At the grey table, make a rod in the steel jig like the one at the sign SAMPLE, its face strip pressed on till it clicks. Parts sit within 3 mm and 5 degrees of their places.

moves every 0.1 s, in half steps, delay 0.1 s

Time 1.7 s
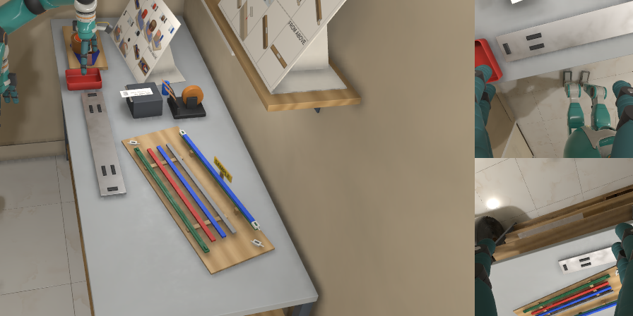C540 R370750571500600500497500600126t500425646i512574647m488574647e370728506 L408761670501600500502500400126t500575645i512426647m488426647e356736714

hold
B501499501
B502497502
B504494505
B507490508
B509486510
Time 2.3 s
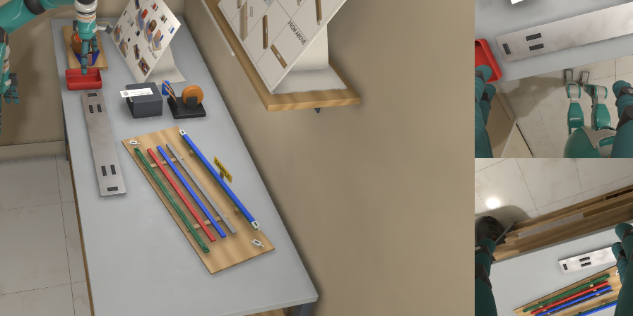C540 R371750570501600500496500600126t500425646i512574647m488574647e371728505 L408761670501600500502500400126t500575645i512426647m488426647e356736713

B511483513
B513481515
B516478517
B517476519
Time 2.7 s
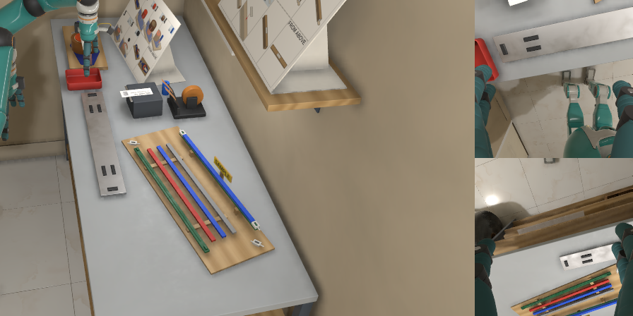C540 R377750567501600500493500600126t500425646i512574647m488574647e379728502 L410761668501600500506500400126t500575645i512426647m488426647e357736709

B519473521
B521471523
B522469525
B523467526
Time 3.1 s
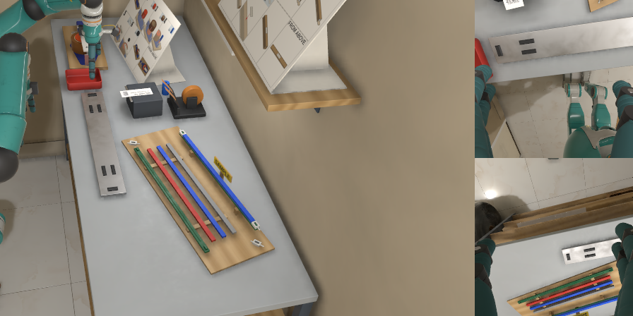C540 R387750562501600500486500599126t500425646i512574647m488574647e394728497 L414760665501600500512500401126t500575645i512426647m488426647e359736702

B524465527
B526464529
B527463530
B527462530
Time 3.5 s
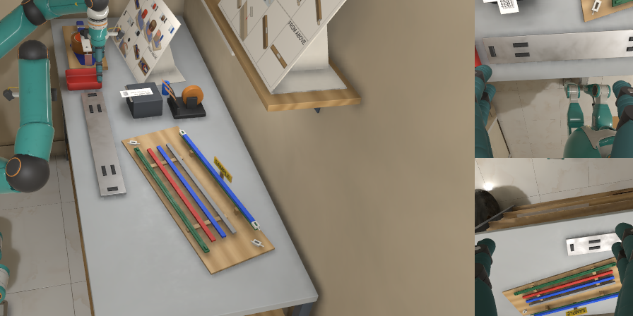C540 R403750555501600500477500597126t500425646i512574647m488574647e419727491 L420760660501600500522500402126t500575645i512426647m488426647e362736691

B527462530
B527462530
B528461530
B527462530
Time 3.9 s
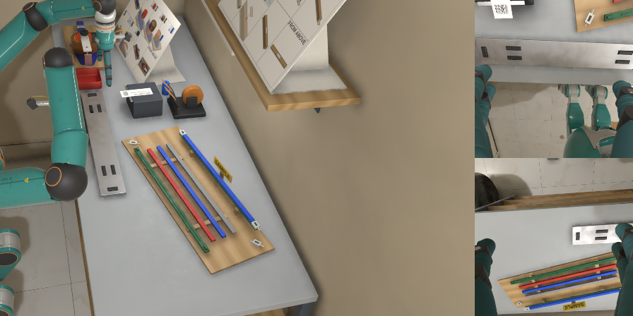C540 R417750551501600500469500595126t500425646i512574647m488574647e435728488 L426760657501600500529500404126t500575645i512426647m488426647e364736684

B527462530
B526463530
B525464528
B524466527
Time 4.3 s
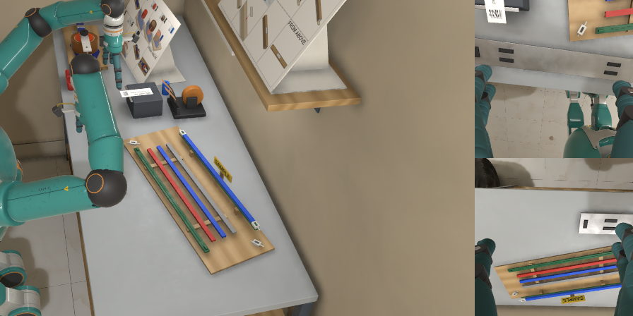C540 R436750547501600500460500592126t500425646i512574647m488574647e462728486 L433761653500600500539500408126t500575645i512426647m488426647e370736673

B524467526
B523469525
B521471523
B518473521
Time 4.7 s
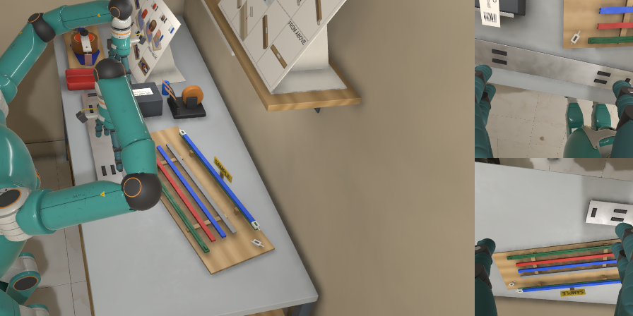C540 R448750546501600500454500589126t500425646i512574647m488574647e476728487 L439761652500600500545500411126t500575645i512426647m488426647e373736668

B516476519
B515479517
B513481515
B511484512
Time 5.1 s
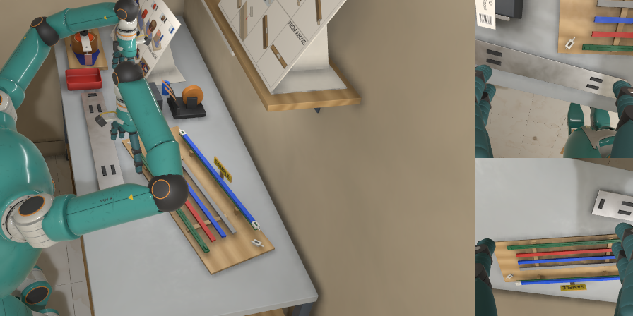C540 R460750545501600500448500585126t500425646i512574647m488574647e493728488 L443761650500600500551500414126t500575645i512426647m488426647e378736662

B509487510
B507490507
B504494505
B502497502
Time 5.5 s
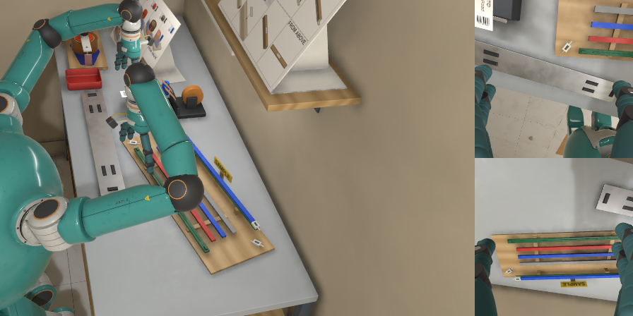C540 R465750545500600500446500584126t500425646i512574647m488574647e499728489 L446761649500600500553500415126t500575645i512426647m488426647e380736660

hold
hold
hold
hold
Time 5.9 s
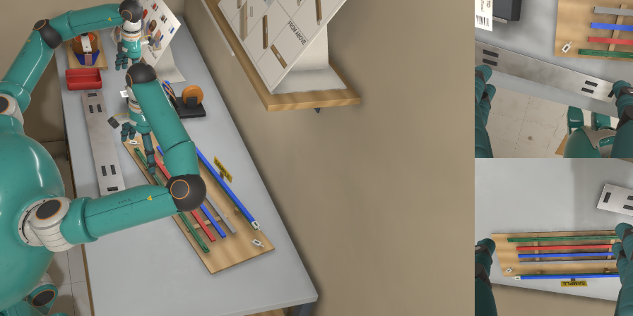C540 R465750545501600500446500584126t500425646i512574647m488574647e499728489 L446761649500600500553500415126t500575645i512426647m488426647e380736660

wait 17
R510504500500496500500t500501500i500499500m500499500 L503504492500504500500t500498500i500502500m500502500
R523512497500490500500t500510500i500490500m500490500e503504482 L508510485500510500500t500490500i500510500m500510500e505494497
R545522495500480500500t500512500i500488500m500488500e501504464 L518518472500518500500t500488500i500512500m500512500e507486493
R566530494500470500500t500511499i500489499m500489499e501506452 L525524457500528500500t500489500i500511500m500511500e512480490
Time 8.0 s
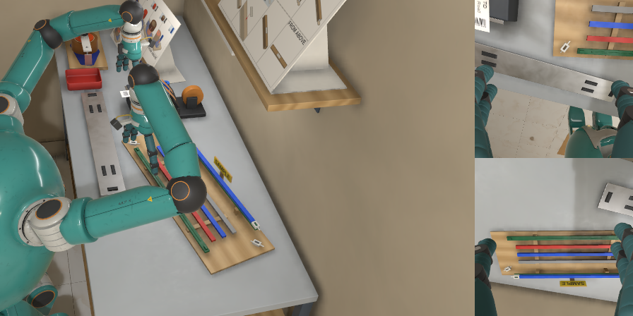C540 R468751545500600500443500582125t500428646i512570647m488570647e499728487 L447762648500600500550500414125t500572646i512430647m488430647e380736660

R590542493500458500500t500508499i500490499m500490499e501508443 L534536438500538500500t500492500i500511500m500511500e524480486
R606550492500450498500t500506500i500489500m500489500e497504441 L543544428502546500500t500494500i500511500m500511500e541492484
R615554489500446498500t500506500i500488500m500488500e499514451 L549550420502552500500t500495500i500511500m500511500e555506484
R617554490502446500500t500506500i500488499m500488499e507530469 L549552414500556500500t500494500i500511500m500511500e563514483
